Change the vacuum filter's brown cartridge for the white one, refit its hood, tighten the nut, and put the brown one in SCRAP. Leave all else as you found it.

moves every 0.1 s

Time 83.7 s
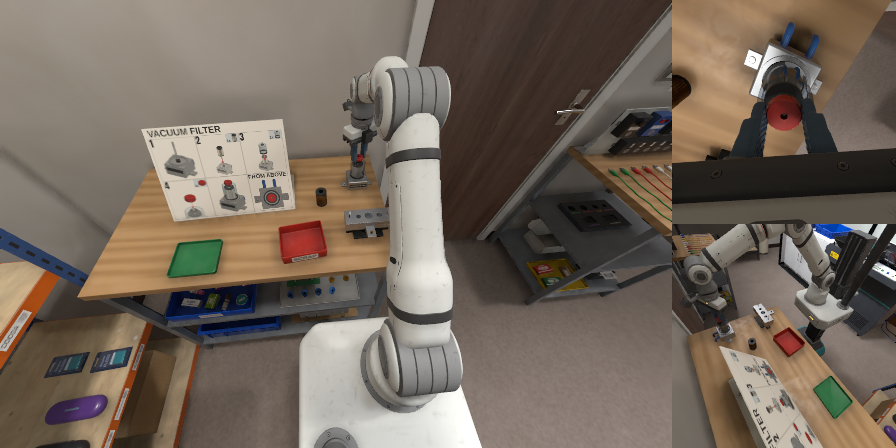C552 R522632427499600500588500547031e527542339

R500501500500536499500
hold
R500500500500502500500
hold
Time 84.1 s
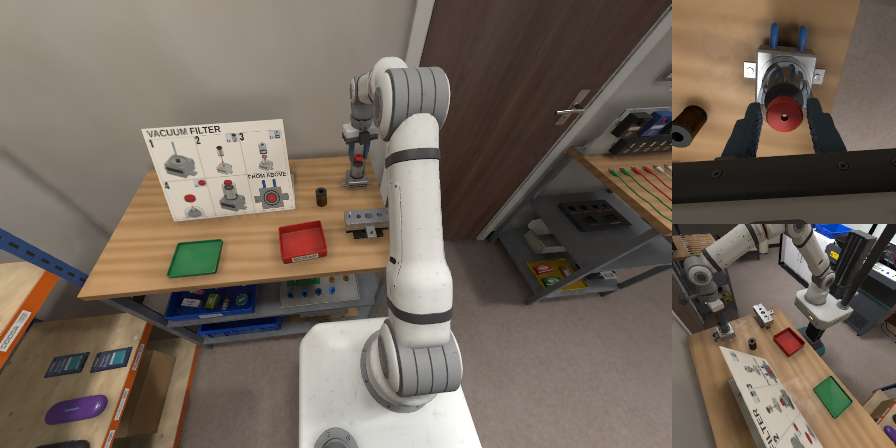C552 R522632427500600500596500527041e527542339

hold
hold
R500500500500475500500
R500499500500450500500
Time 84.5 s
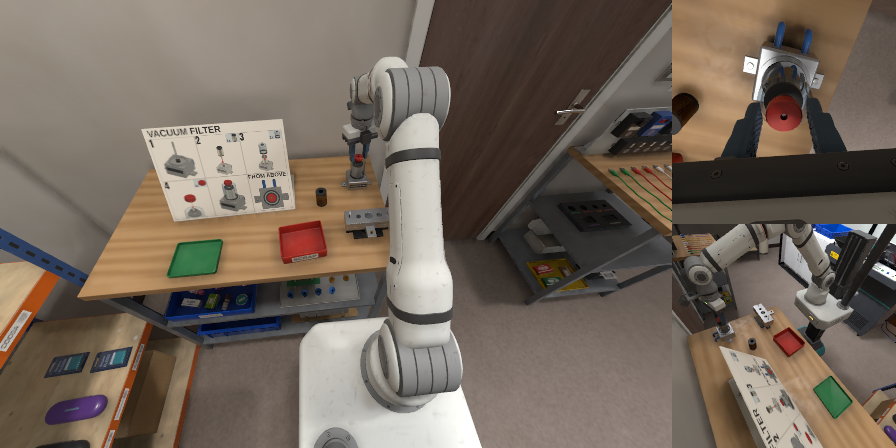C552 R522632427500600500586500550041e527542339

R500499500500440500500
R500499500500440500500
R500500499500440501500
R500500499499440501500
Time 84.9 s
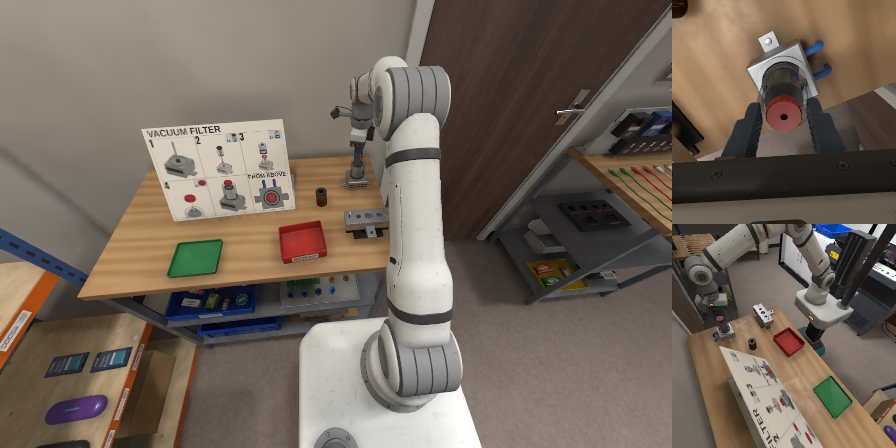C552 R522632427500600500514500599041e527541339

R501500500499440500500
R500500500500440500500
R500500500500440501500
R500499500500440500500
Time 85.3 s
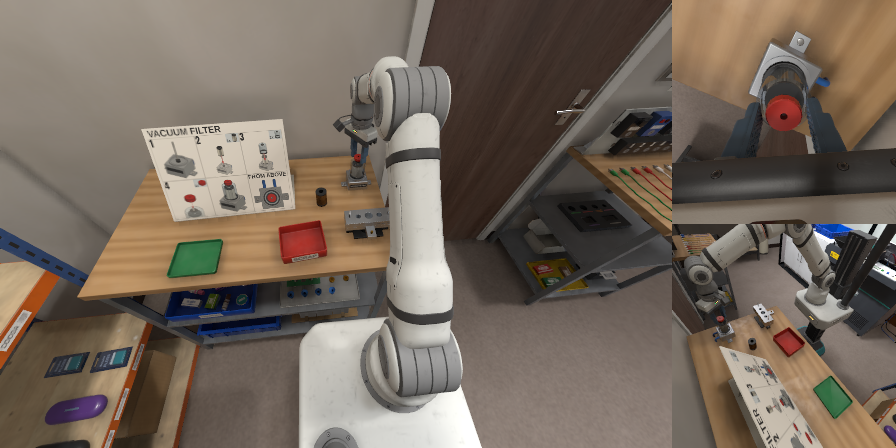C552 R522632427500600500432500573041e527542339

R500499500500440500500
R499499499499440500500
R500500499499440500500
R500500500500440500500
